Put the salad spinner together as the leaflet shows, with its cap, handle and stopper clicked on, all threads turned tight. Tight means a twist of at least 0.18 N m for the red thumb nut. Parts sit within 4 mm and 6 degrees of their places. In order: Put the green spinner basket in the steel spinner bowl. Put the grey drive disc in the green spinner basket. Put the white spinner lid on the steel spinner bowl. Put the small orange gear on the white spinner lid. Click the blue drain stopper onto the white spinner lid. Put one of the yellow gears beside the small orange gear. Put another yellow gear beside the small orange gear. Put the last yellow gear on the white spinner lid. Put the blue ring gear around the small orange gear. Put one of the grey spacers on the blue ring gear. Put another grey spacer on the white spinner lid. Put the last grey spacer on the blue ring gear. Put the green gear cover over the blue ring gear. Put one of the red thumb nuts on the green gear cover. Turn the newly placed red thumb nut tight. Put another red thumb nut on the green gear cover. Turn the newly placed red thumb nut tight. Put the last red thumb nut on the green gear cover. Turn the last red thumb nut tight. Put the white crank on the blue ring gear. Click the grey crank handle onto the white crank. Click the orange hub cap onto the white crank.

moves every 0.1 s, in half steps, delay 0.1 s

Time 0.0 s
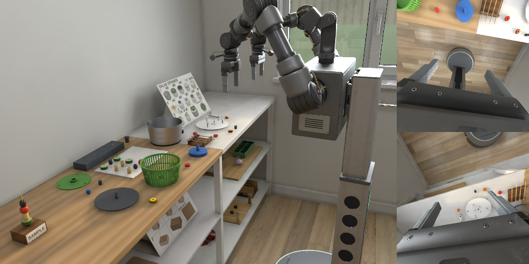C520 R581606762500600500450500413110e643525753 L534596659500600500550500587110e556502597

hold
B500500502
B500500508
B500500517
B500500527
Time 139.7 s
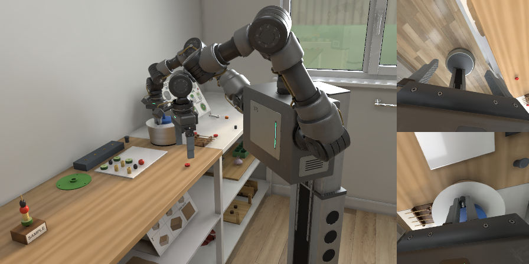C520 R440652710500600500410500544014e496555688 L484610516500600500467500594110e545517491

hold
hold
R500502500500500500511
hold
hold
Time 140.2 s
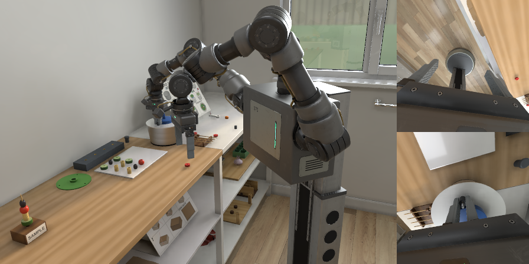C520 R440652710500600500410500544015e496555688 L484610516500600500467500594110e545517491

hold
hold
hold
R501478498
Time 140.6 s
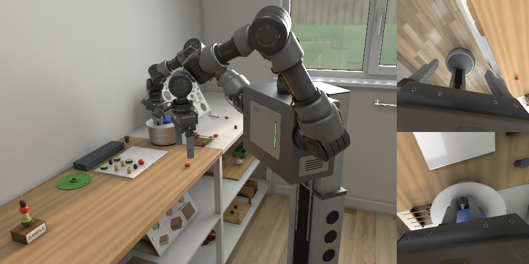C520 R440653710500600500410500544025e496555688 L484610516500600500467500594110e545517491

R500456500
R500424500
R504404500500502500500
R521398507500508500500
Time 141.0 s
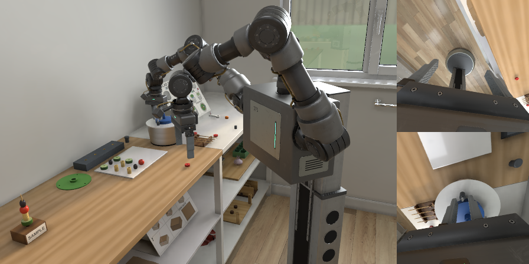C520 R440641710500600500410500544025e498548684 L484610516500600500467500594110e545517491

R544412519500512500500
R574456535501514498500e564472519
R598496545501516498503
R611524551499516497500
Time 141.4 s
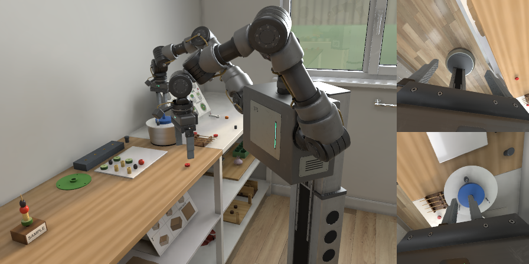C520 R452630716500600501415500552025e510542687 L484610515500600500467500594110e545517491

R613530552498516499500
R613530552500514500500
R610530548500514500500
R611532547501516498500
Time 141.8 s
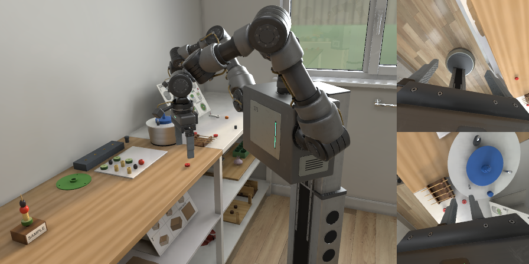C520 R474636727499600500420500560028e527543696 L484610516500600500467500594110e545517491

R608538548501516498500
R607542549501516498500
R605544549500514500500
R605542549500514500500
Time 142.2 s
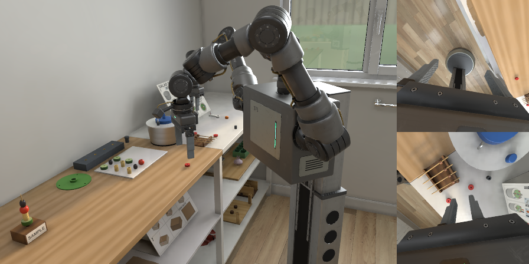C520 R495644736500600500427500569028e541545700 L484610516500600500467500594110e545517491

R608542548501516498500
R608542548501516498500e558526517
R606542547501516498500
R605542549500514500500
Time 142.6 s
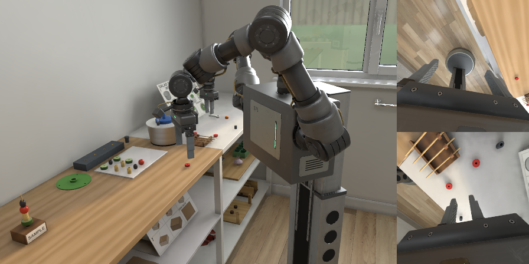C520 R515652746500600499435500576028e552550703 L484610516500600500467500594110e545517491

R605542549500516500500
R605542549502516501500
R608542548503516499500
R604542546501514498500
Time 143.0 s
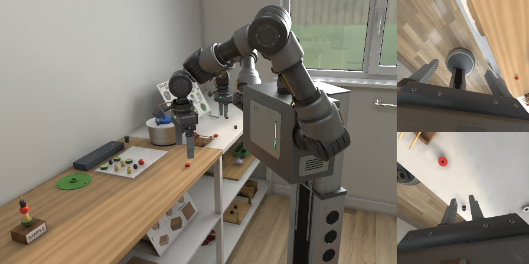C520 R536661756500600500443500582028e561556706 L484610516500600500467500594110e545517491

R592542543501512498500e533546515
R563544530500510500500
R535542515
R511528505
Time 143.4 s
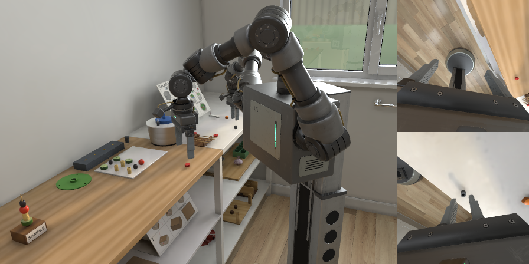C520 R550669762500600499449500586028e566565709 L484610516500600500467500594110e545517491

hold
hold
hold
hold
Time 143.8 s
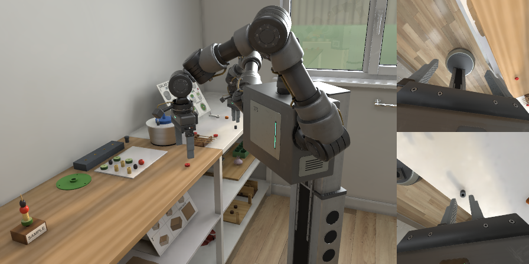C520 R550671762500600500449500586028e566566709 L484610516500600500466500594110e545517491

R500510500500502500500
R498520499
R496534498
R498542499
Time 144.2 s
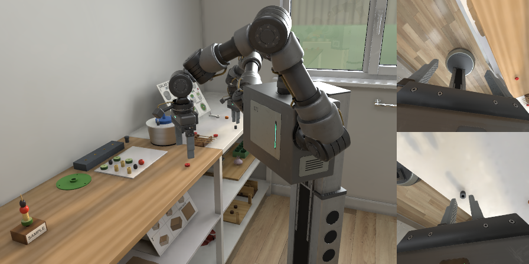C520 R549674762500600500450500586028e566568710 L484610516500600500467500594110e545517491

R500540500
R500532500
hold
hold
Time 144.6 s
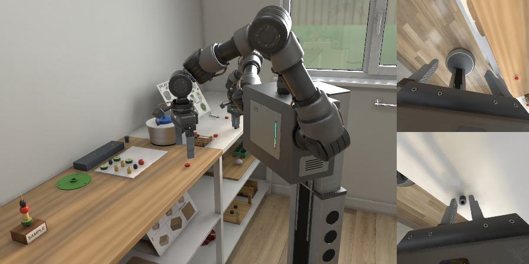C520 R549681762500600499450500586028e565573712 L484610516500600500467500594110e545517491

R501500498
R501500498500500500472
hold
hold
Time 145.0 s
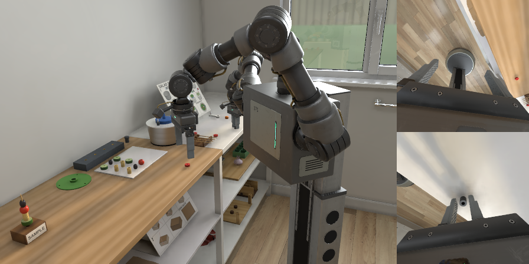C520 R549681762500600500450500586014e565573712 L484610516500600500467500594110e545517491

hold
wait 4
R500482500
R500460500
R500428500
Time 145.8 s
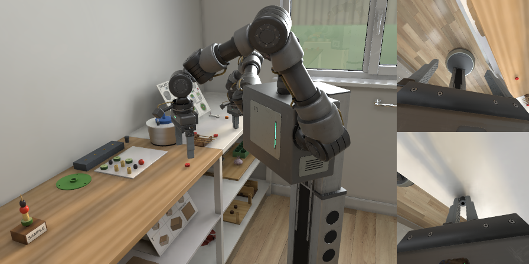C520 R549679762500600500450500586014e565570711 L484610516500600500467500594110e545517491

R497408497
R474402489500504500500
R449414477500506500500e486442476
R419436466500508500500e479456482
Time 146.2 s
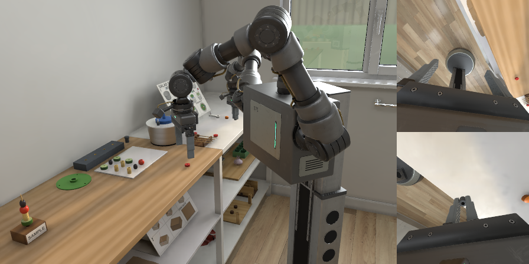C520 R547662761500600500451500587014e564558706 L484610516500600500467500594110e545517491

R401456461500508500500e472470490
R393466459500508500500
R393466459500508500500
R394466458499508502500
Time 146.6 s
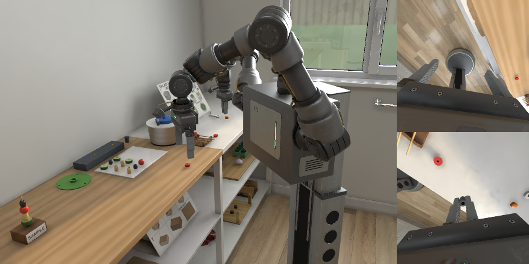C520 R528653754501600501456500590014e557552704 L484610516500600500467500594110e545517491

R394464458497508501500
R394466458497508501500
R394466458500508500500
R392466457500508500500
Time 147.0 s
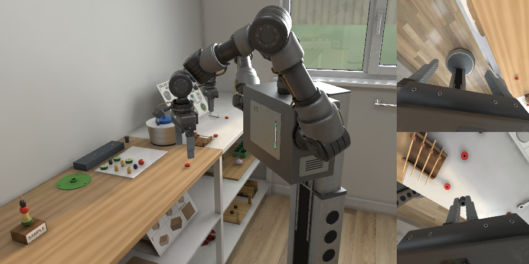C520 R507646745500600500461500592014e547549703 L484610516500600500467500594110e545517491

R392464457500508500500
R394464458500508500500e435498493
R396466458500508500500
R394468458499508502500
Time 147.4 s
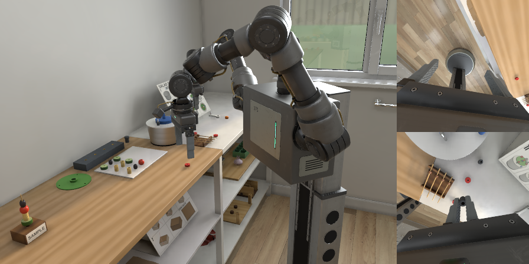C520 R487639737501600500466500594014e534548701 L484610516500600500467500594110e545517491

R395472460499508502500
R403488462499508502500
R419510466500506500500
R450532480
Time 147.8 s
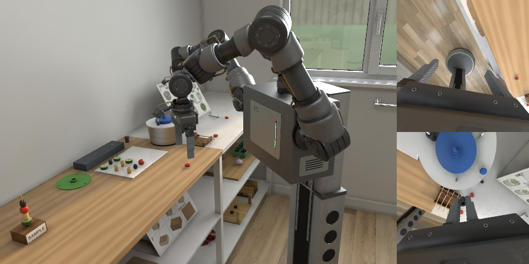C520 R467635729500600500471500596014e519549697 L484610516500600500467500594110e545517491

R479540493
R497530501
R502514501
hold
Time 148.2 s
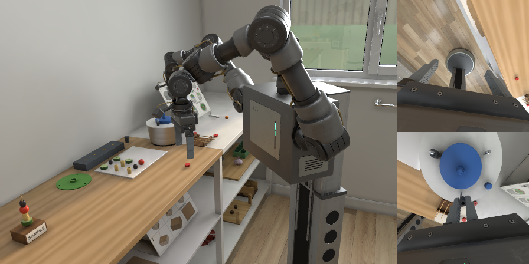C520 R463642727501600500472500596014e517552699 L484610516500600500467500594110e545517491

hold
hold
hold
hold
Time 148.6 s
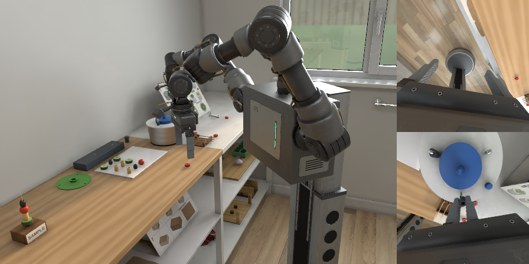C520 R462642727500600500472500596014e517552699 L484611516500600500467500594110e545517491

hold
hold
R500502496
R501504492
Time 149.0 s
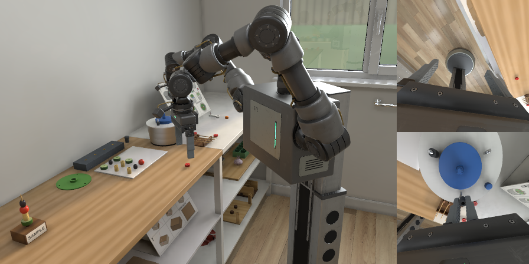C520 R463642727500600500472500596014e517552699 L484610516500600500467500594110e545517491

R502508490
R501510494
R501510498
R500512500
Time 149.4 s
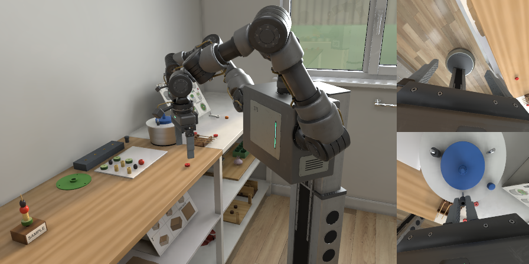C520 R463644726500600500472500596014e517553699 L484610516500600500467500594110e545517491

R500512500
R500512500
R500512500
R501512498
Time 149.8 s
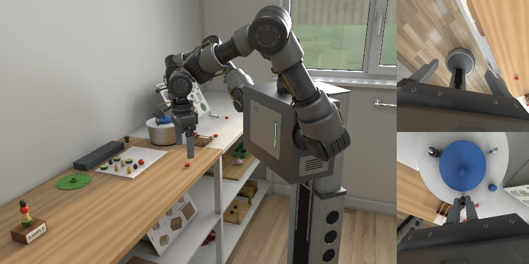C520 R463646726500600500472500596014e517555700 L484610516500600500467500594110e545517491

R501512498
R500512500
R500512500
R500512500
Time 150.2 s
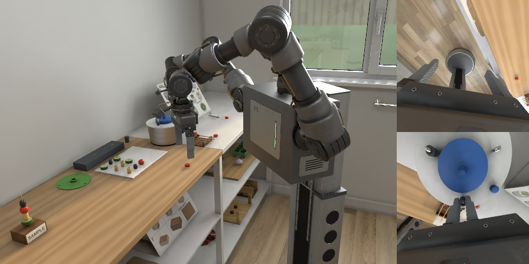C520 R463648726500600500472500596014e517556701 L484610516500600500467500594110e545517491

R500512500
R500512500
R500512500
R501512498
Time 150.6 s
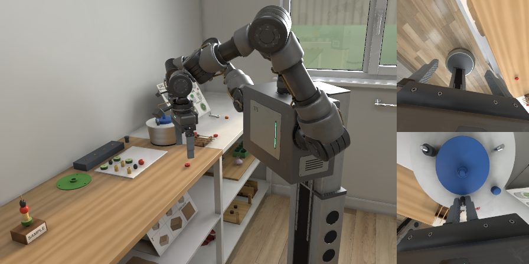C520 R463651726500600500472500596014e517557701 L484610516500600500467500594110e545517491

R501510498
hold
hold
hold
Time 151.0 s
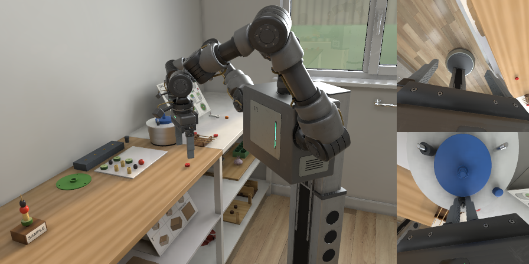C520 R463652726500600500472500596014e517558702 L484610516500600500467500594110e545517491

hold
R502502501500500500511
hold
hold
R500502500
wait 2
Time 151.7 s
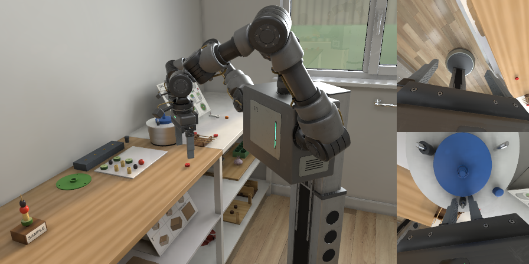C520 R463653726500600500472500596025e517558702 L484610516500600500467500594110e545517491

hold
hold
R500480500
R500458500
R500426500500502500500
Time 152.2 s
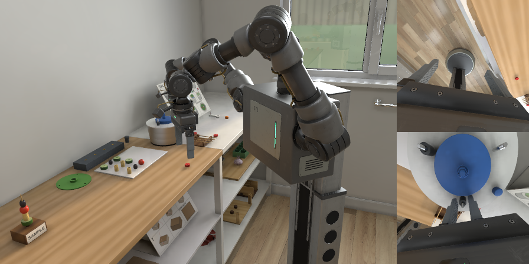C520 R463649726500600500472500596025e517556701 L484610516500600500467500594110e545517491

R502410501500506500500
R504422506501520498500
R504448511501532498500
R506472516499540497500
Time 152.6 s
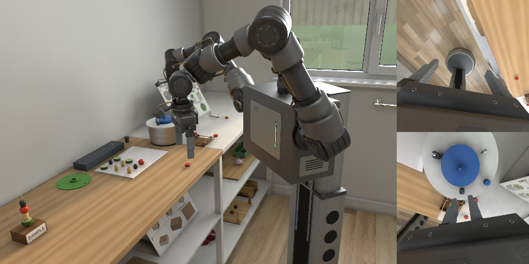C520 R463635727501600500483500599025e517549697 L484610515500600500467500594110e545517491

R507480525500542496500
R509486528500544496500
R509488528502544496503
R511490529501544498500
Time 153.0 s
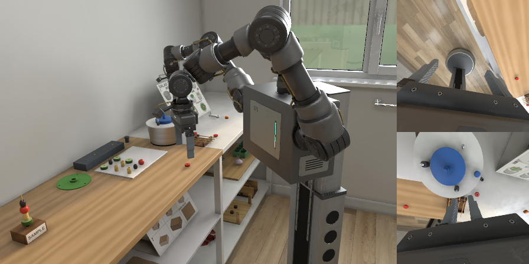C520 R465632732503600499512500599025e515550696 L484610516500600500467500594110e545517491

R510492531500542496500
R510498531499542497500
R510502531499542497500
R511508529499542497500
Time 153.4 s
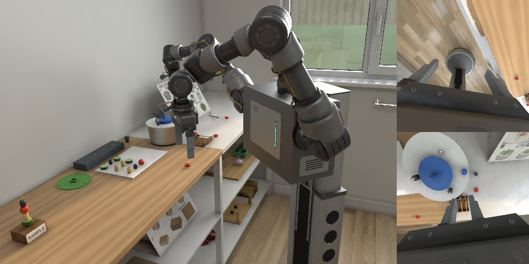C520 R466631738504600498540500592028e511553696 L484610516500600500467500594110e545517491

R510512526498542495500
R509520524497542497500
R506522522499542497500
R506526520499542497500e489522506
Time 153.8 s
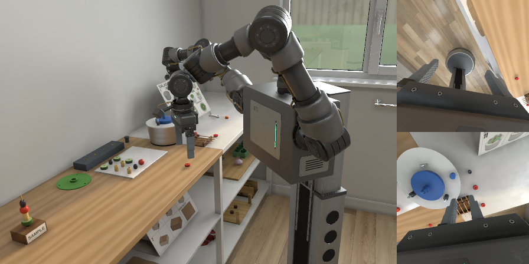C520 R468634743506600495564501577028e507559697 L484610516500600500467500594110e545517491

R505526518499542497500e488522503
R508526517499542497500e488530508
R506526516498542499500e486538511
R505526518496542498500e485536509
